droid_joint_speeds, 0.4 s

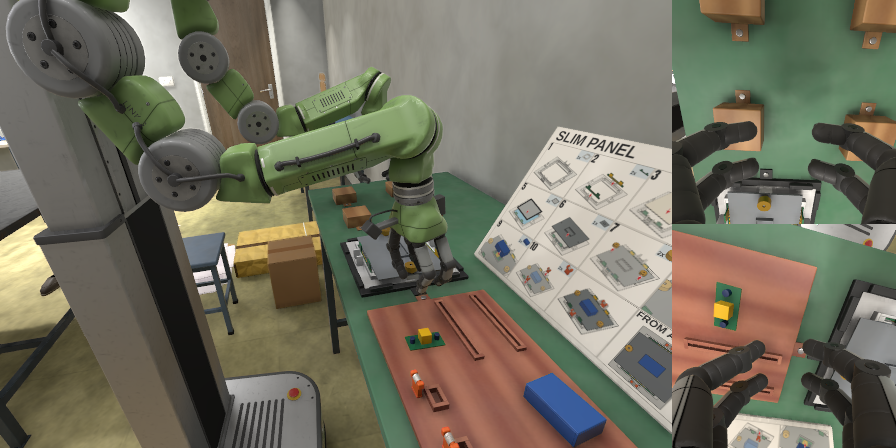R joints -1 -14 30 85 144 116 32, 457 -181 71, 11 5 -99, -34 94 1, 34, tips 18 -25 146, 18 25 146, -18 25 147, -18 -25 146. L joints 10 -3 22 87 129 136 -53, 460 266 99, 0 0 -100, 99 13 0, 45, tips 19 30 130, 18 -30 130, -18 -30 130, -18 30 130. Torso joints 836. Base. Camera 303 -667 411, 3 91 -42, 99 -7 -8

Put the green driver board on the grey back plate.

[0.43, 0.06, -0.08, -0.03, 0.03, -0.11, 0.27, 0.73, 0.000, 0.000, 0.000, 0.000, 0.000, 0.000, 0.000, 0.000, 0.000, 0.000, 0.000, 0.000, 0.00, 0.00, 0.00, 0.00, 0.00, 0.00, 0.00, 0.65, 0.000, 0.000, 0.000, 0.000, 0.000, 0.000, 0.000, 0.000, 0.000, 0.000, 0.000, 0.000, 0.000, 0.000, 0.000, 0.000]
